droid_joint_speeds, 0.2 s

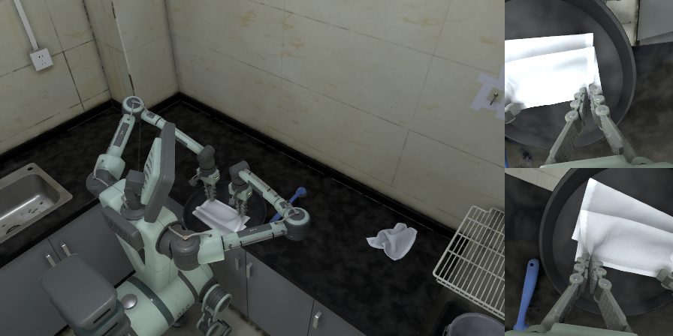R joints 88 35 -93 112 86 -86 71, 472 -72 764, 1 0 -100, -11 99 0, 3. L joints 110 33 -118 117 -83 68 -96, 453 90 763, 0 0 -100, -11 99 0, 6. Torso joints 284. Camera -326 -827 2027, 56 48 -68, 65 -76 -1

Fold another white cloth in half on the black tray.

[-0.06, -0.03, -0.02, -0.15, 0.00, 0.03, -0.12, 0.81, -0.06, -0.02, -0.03, -0.09, -0.04, -0.04, -0.06, 0.81, 0.002]
